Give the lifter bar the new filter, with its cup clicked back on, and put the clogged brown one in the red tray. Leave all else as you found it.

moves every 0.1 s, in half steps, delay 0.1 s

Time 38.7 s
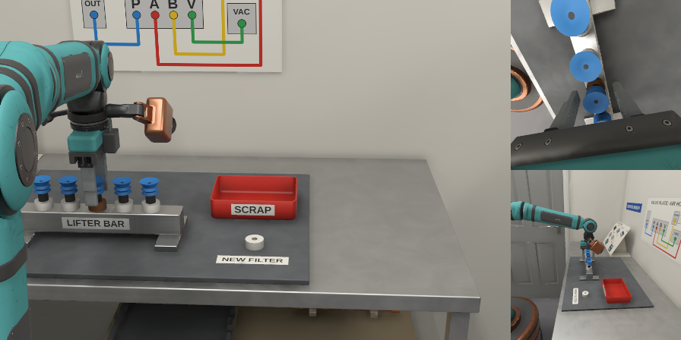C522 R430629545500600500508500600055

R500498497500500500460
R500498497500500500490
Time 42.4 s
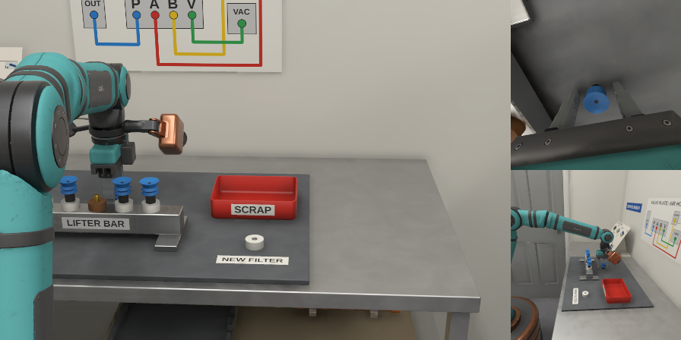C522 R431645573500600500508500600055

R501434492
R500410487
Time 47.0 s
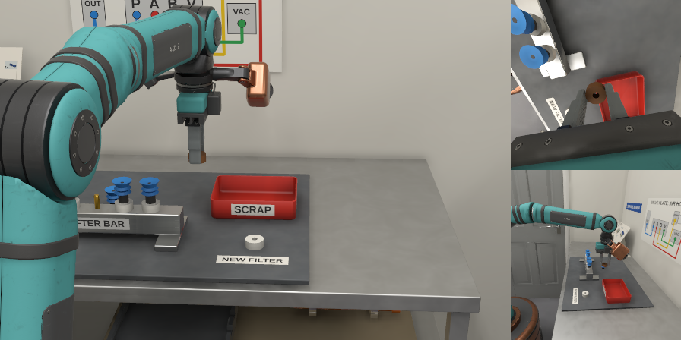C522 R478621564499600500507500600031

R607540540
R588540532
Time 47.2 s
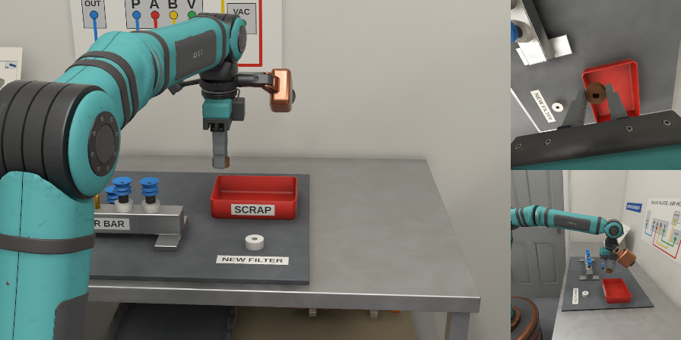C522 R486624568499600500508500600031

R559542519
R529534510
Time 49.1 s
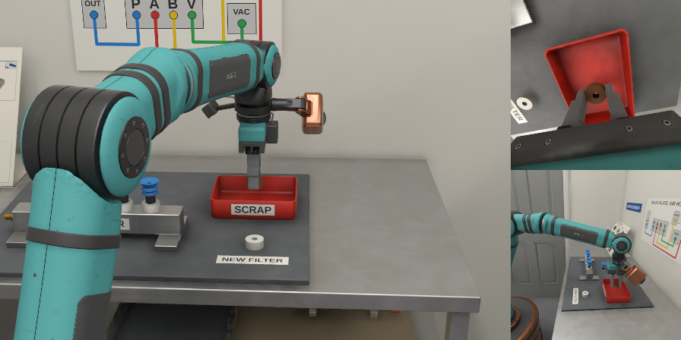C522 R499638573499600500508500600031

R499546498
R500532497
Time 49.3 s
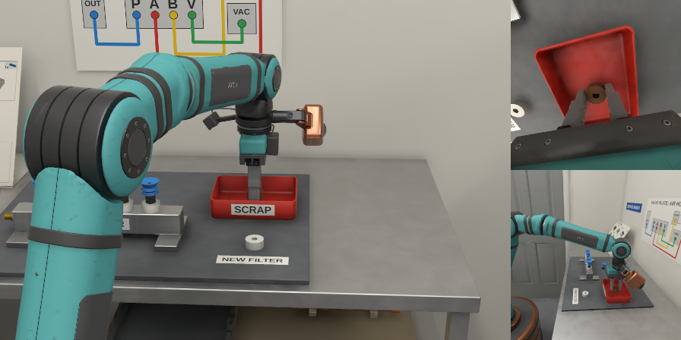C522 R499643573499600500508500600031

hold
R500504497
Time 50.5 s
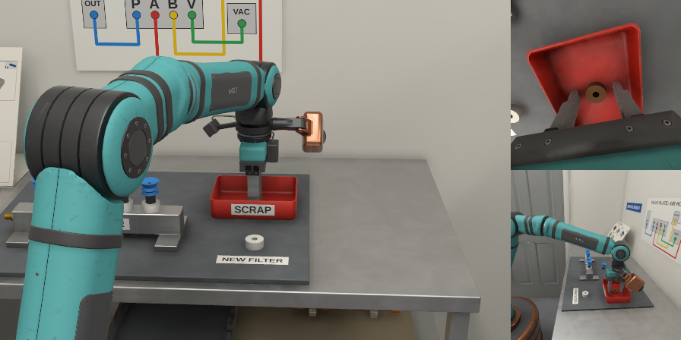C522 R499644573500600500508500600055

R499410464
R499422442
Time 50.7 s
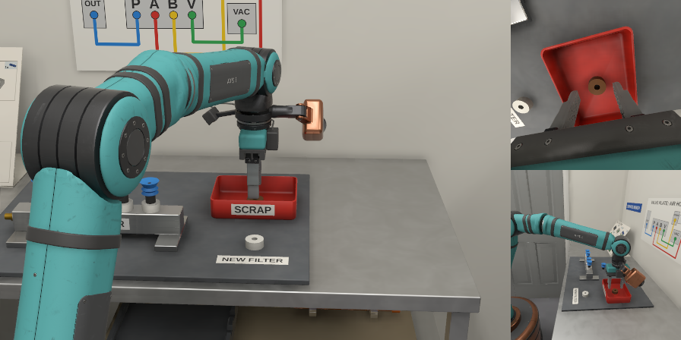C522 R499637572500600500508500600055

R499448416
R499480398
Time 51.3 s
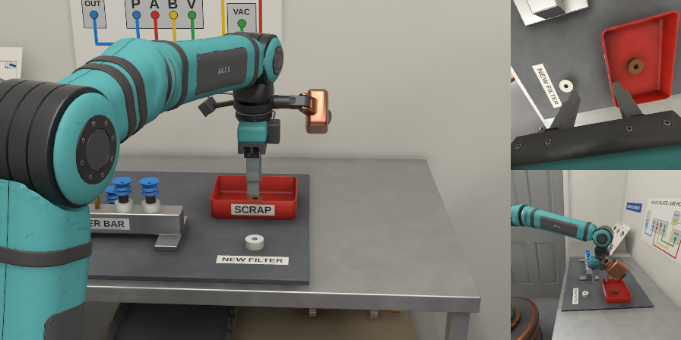C522 R499629548499600500508500600055

R499540426
R499544454
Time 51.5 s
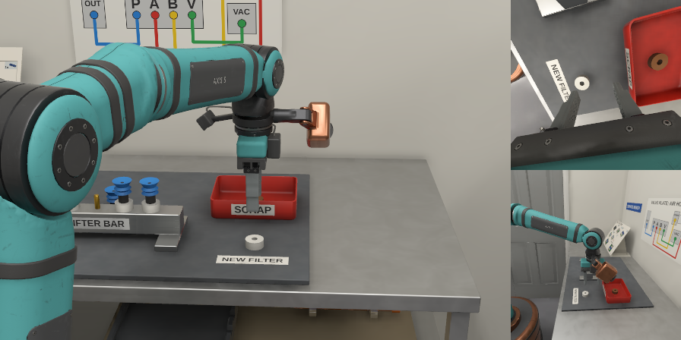C522 R499632539499600500508500600055

R499536480
R499520493
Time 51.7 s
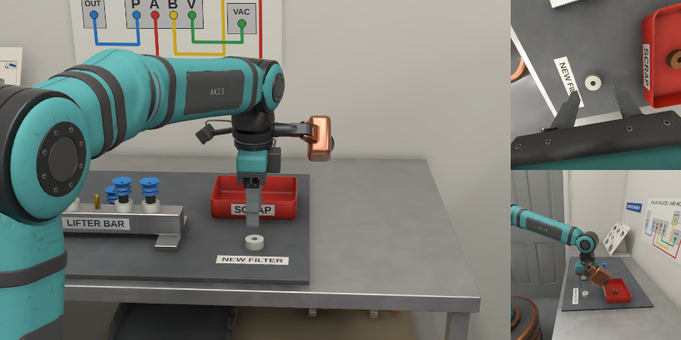C522 R498636534499600500508500600055

hold
hold
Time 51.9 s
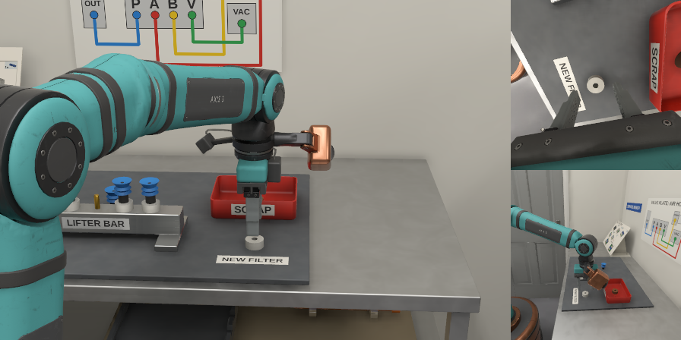C522 R499639533499600500508500600055

R500496497
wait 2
R499516498
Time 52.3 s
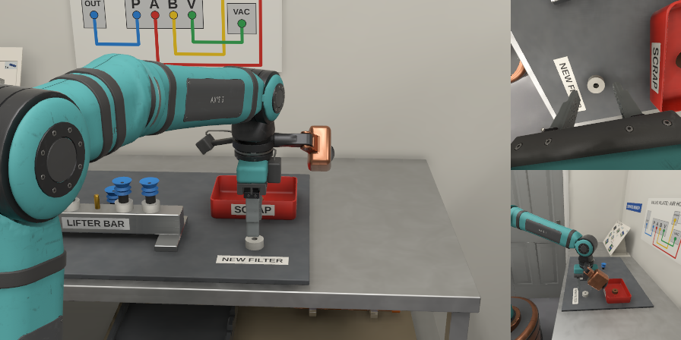C522 R499639533499600500508500600055

R499534498
R499544498
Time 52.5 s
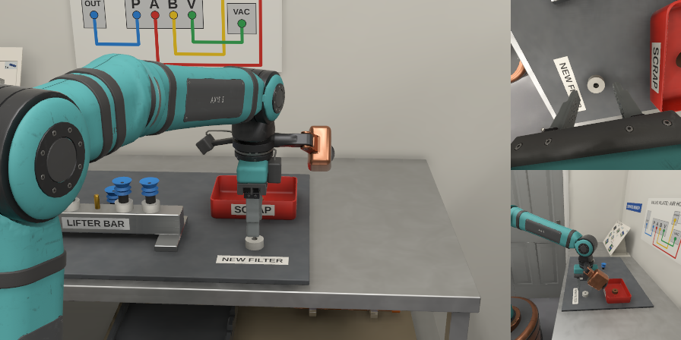C522 R499640533499600500508500600055

R500538500502500499500
R499522498
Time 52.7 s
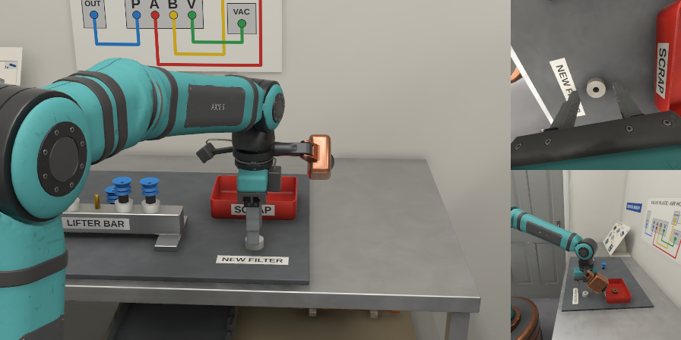C522 R499644533499600500508500600055

R499508498
hold
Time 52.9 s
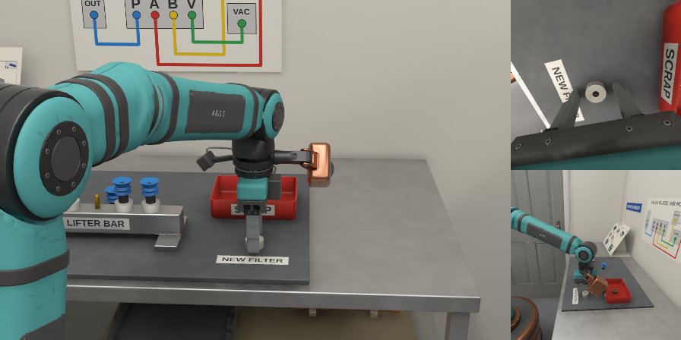C522 R499647533500600500508500600055

R500498497
hold
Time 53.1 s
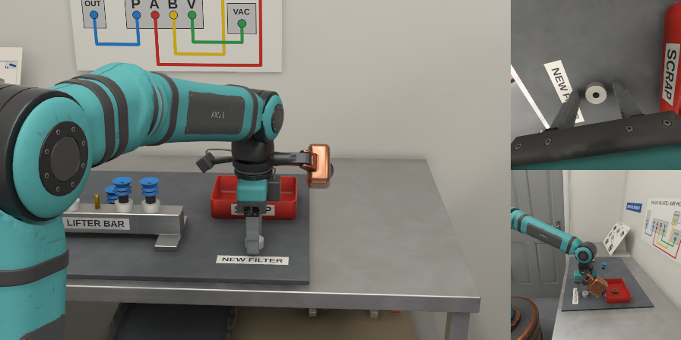C522 R499647533500600500508500600055

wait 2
R499498498500500500473
hold
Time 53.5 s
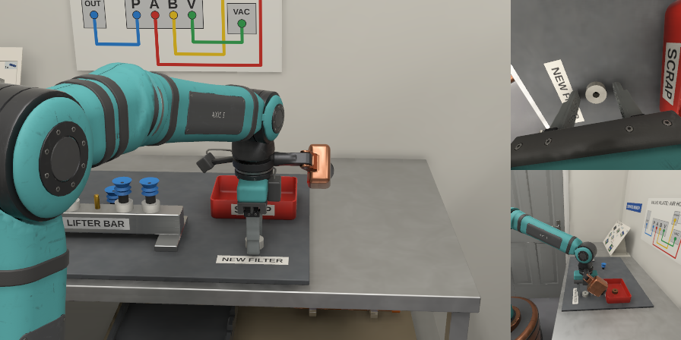C522 R499647533500600500508500600055

hold
hold
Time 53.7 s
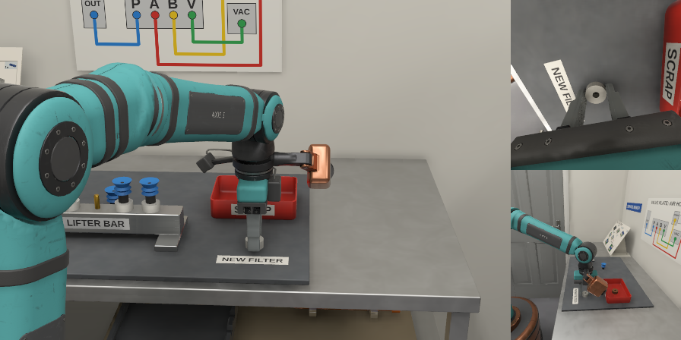C522 R499647533500600500508500600031

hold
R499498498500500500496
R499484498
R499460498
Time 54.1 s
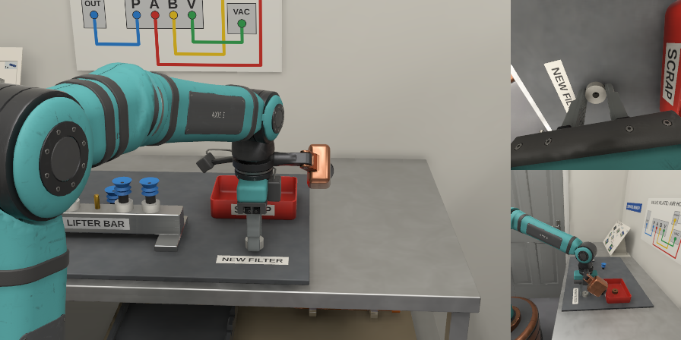C522 R499647533500600500508500600031

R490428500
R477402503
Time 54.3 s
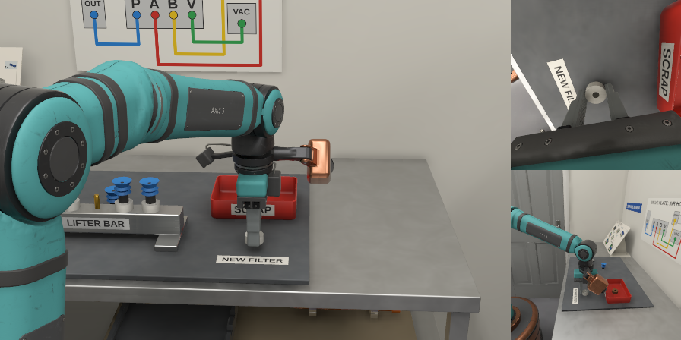C522 R499643533500600500508500600031

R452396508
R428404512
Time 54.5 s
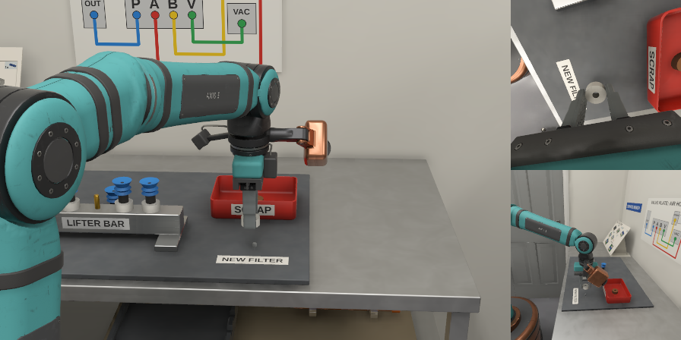C522 R495632533500600500508500600032

R405422516
R389442518
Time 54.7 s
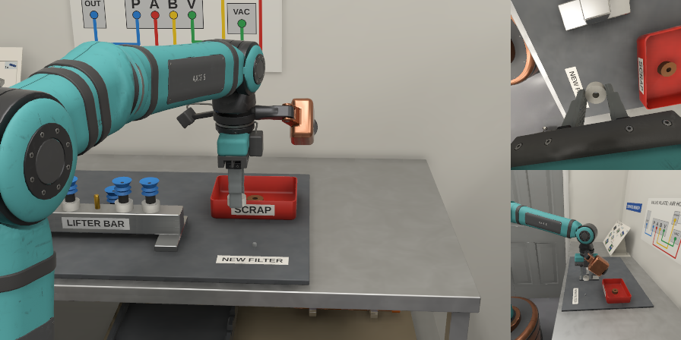C522 R487624535500600500508500600031

R381454519
R378462521
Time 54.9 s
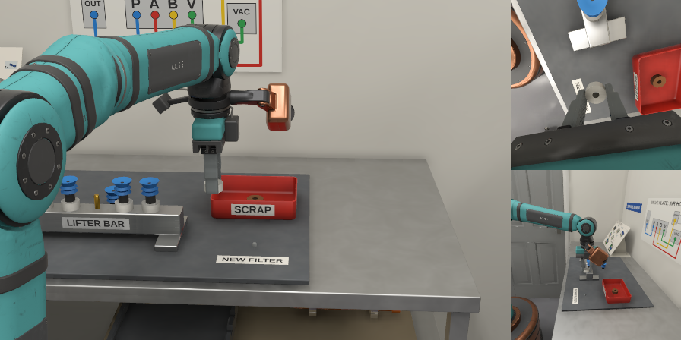C522 R476620537501600500508500600031

R378462521
R378462521
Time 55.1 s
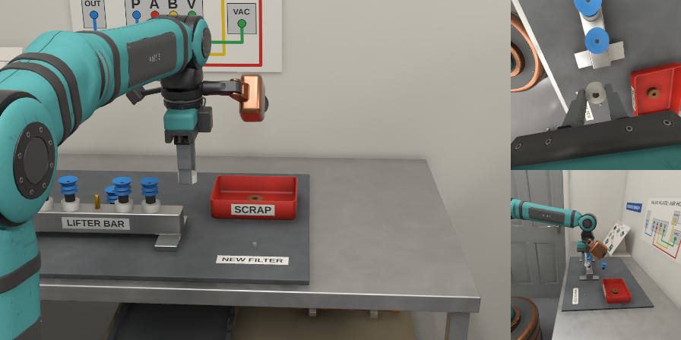C522 R468617538501600500508500600031

R377462520
R377462520
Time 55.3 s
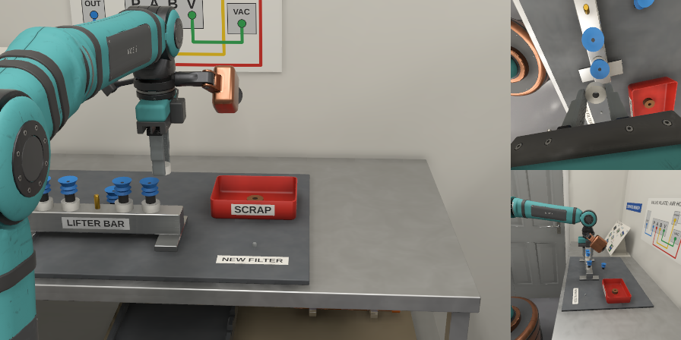C522 R457614540501600500508500600031

R383474520
R393492517
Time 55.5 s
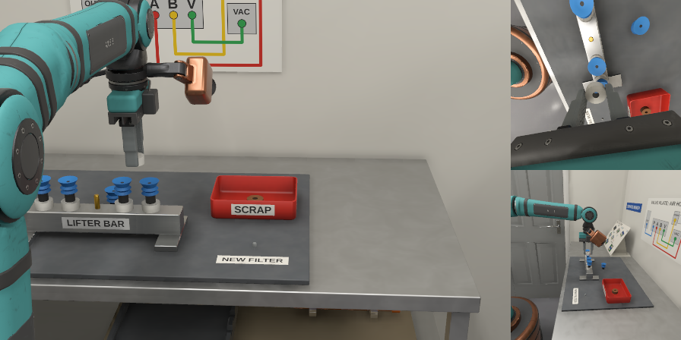C522 R443610543501600500508500600031

R413524514
R438560509
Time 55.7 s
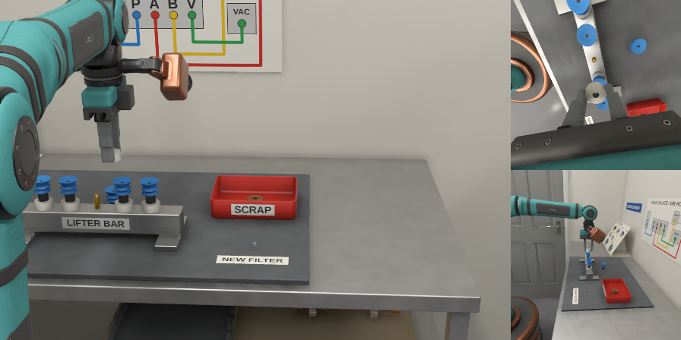C522 R436610544501600500507500600031

R465580505
R484576503
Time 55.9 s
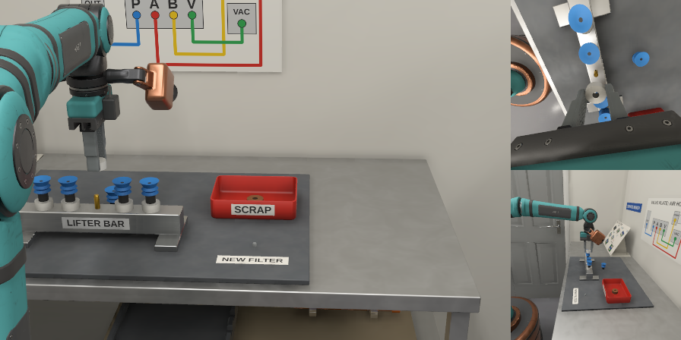C522 R430619545500600500508500600031

R496550498
R500524497
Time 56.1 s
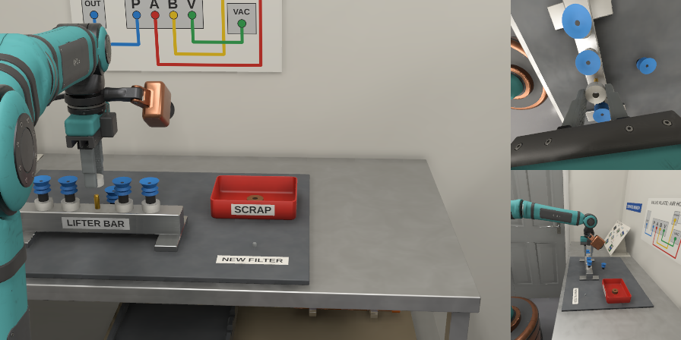C522 R429624545500600500508500600031

hold
hold
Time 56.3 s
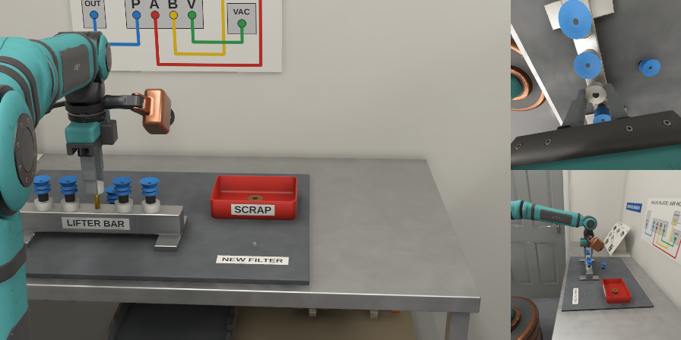C522 R429626545500600500508500600031

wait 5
R503500497
R503506497
R503510497
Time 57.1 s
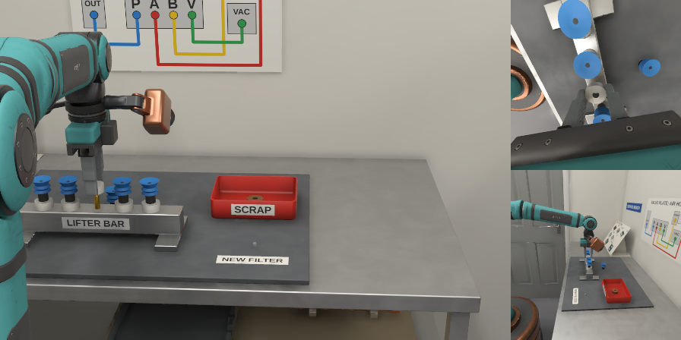C522 R429626545500600500508500600031

R502514499
R500516497
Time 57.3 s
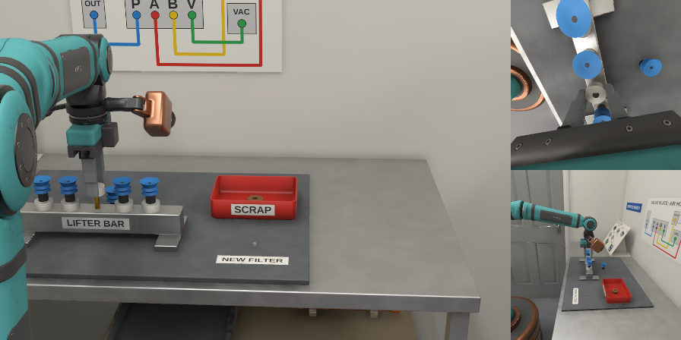C522 R429627545500600500508500600031

R500520497
R500522497
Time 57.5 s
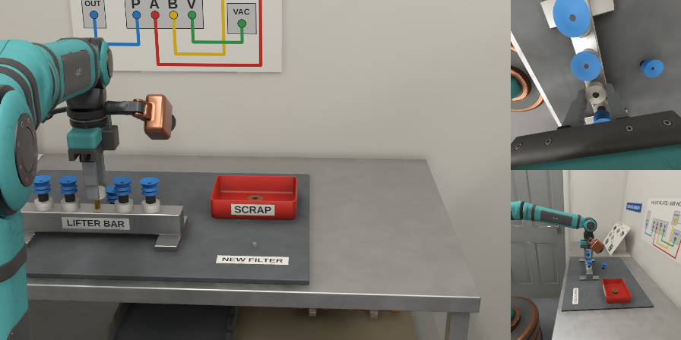C522 R429629545500600500508500600031

R500522497
R502518499
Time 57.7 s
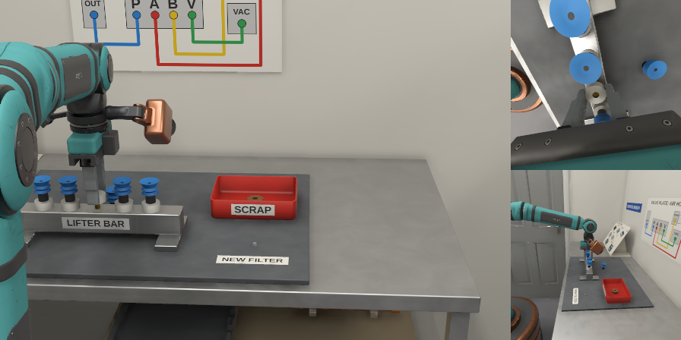C522 R429632545500600500508500600031

R500514497
hold
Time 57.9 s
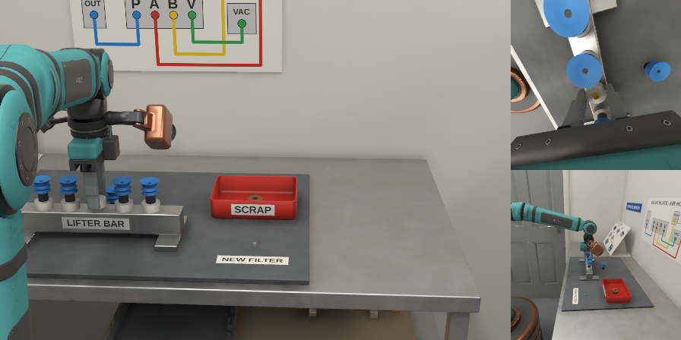C522 R429633545500600500508500600031

hold
hold
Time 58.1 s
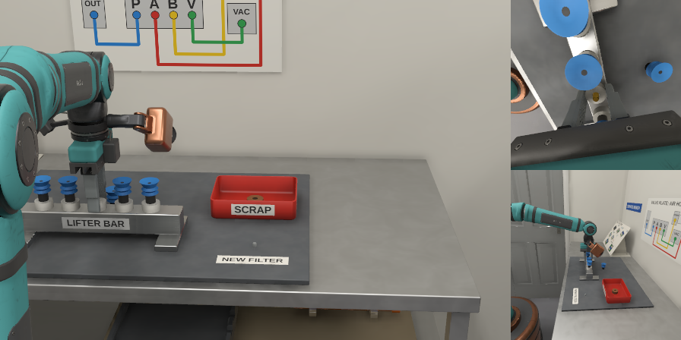C522 R429634545500600500508500600031

R500500497500500500524
hold
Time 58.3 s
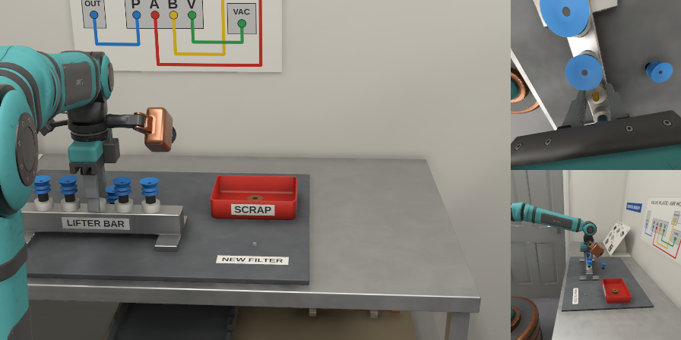C522 R429634545500600500508500600035

hold
hold
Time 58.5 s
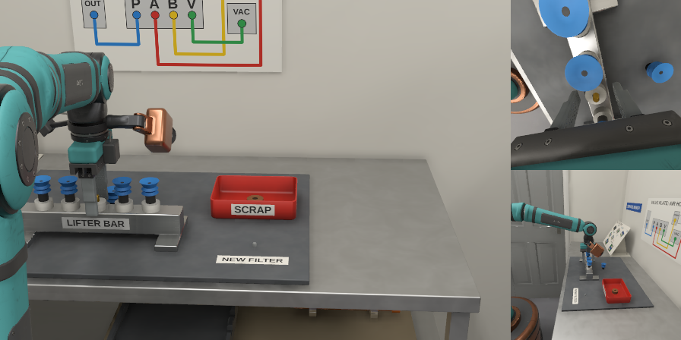C522 R429634545500600500508500600055

R503484497
R502460499
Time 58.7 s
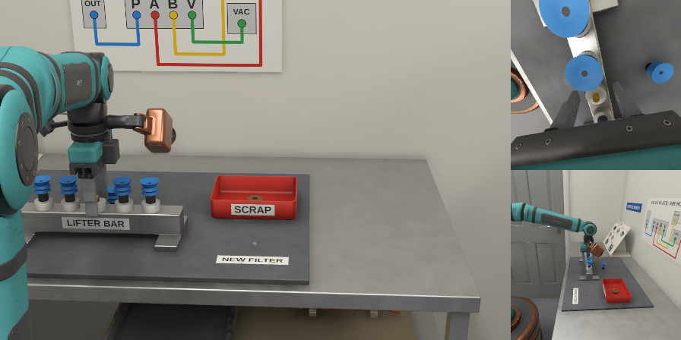C522 R429634545500600500508500600055

R502440509
R503434529
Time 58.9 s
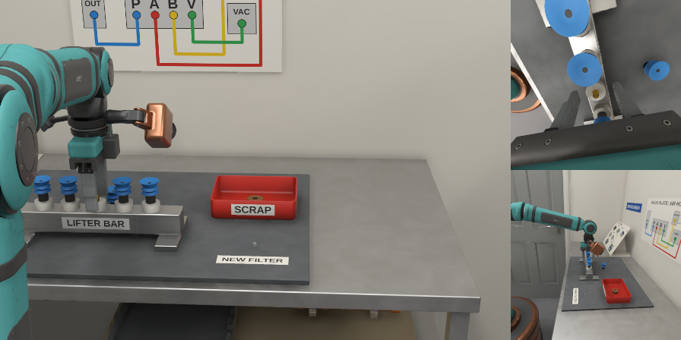C522 R429631545500600500508500600055

R504456556
R507486585
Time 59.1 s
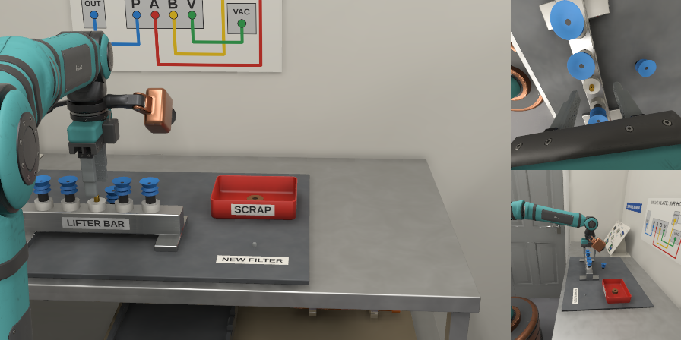C522 R430625549500600500508500600055

R509514601
R509528606
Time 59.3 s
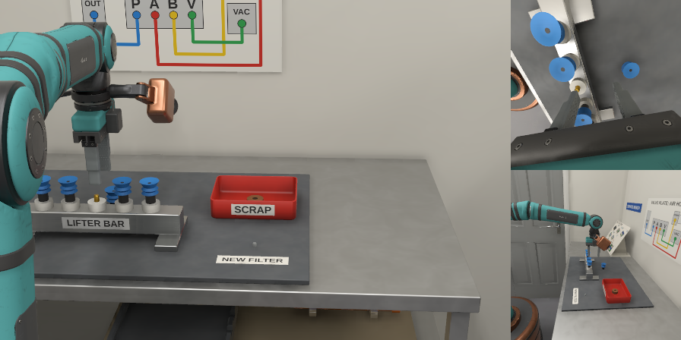C522 R430624557500600500507500600055

R508534589
R504538559
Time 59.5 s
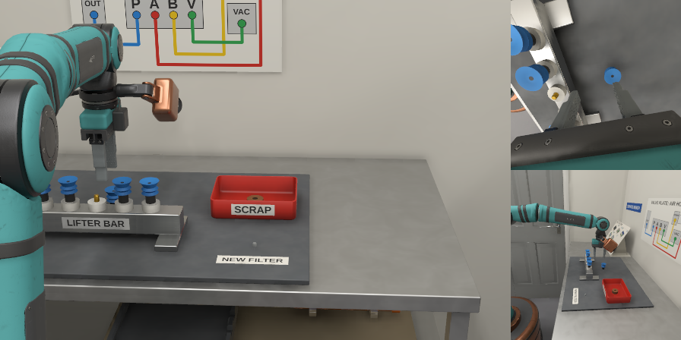C522 R431627567500600500507500600055

R503532529
R502516509
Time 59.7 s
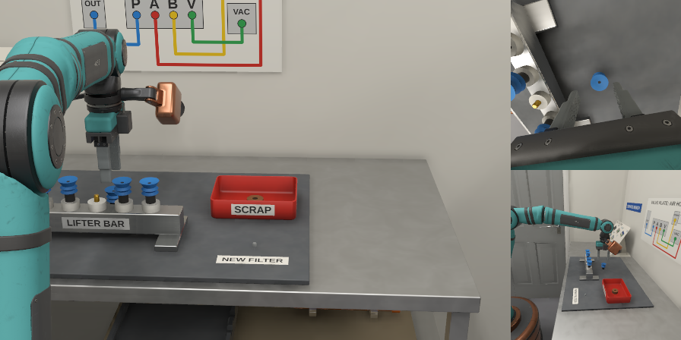C522 R431631572500600500507500600055

hold
hold
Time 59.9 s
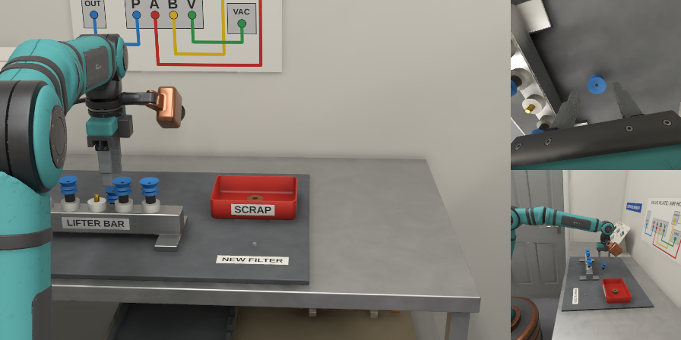C522 R431633573500600500507500600055

hold
R502528499
R500556500
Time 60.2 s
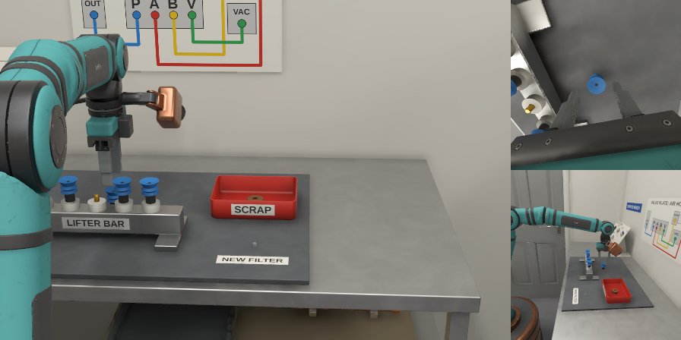C522 R431633573500600500508500600055

R500572500
R502564499
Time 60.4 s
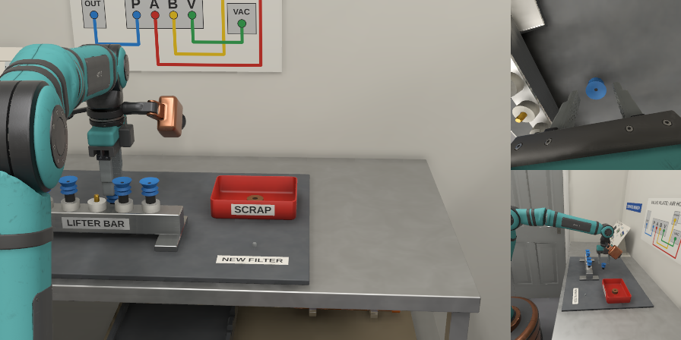C522 R431639573500600500508500600055

R502538496
hold
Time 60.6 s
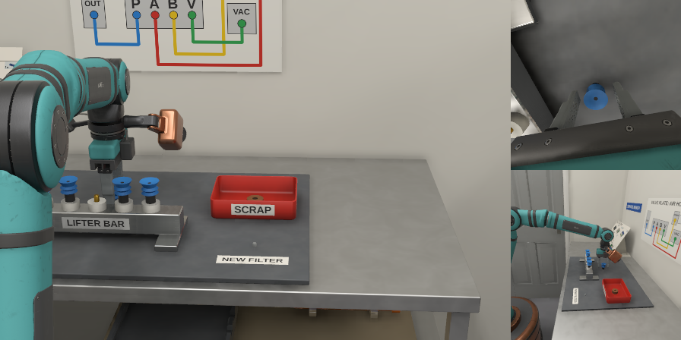C522 R431645573500600500508500600055

R500500497
hold
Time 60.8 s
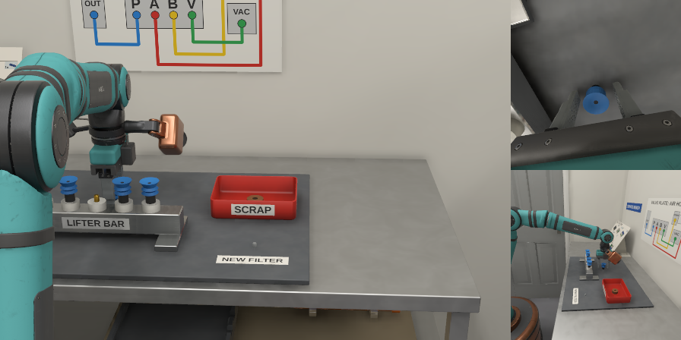C522 R431646573500600500508500600055

hold
R500496497500500500460
R500496497500500500460
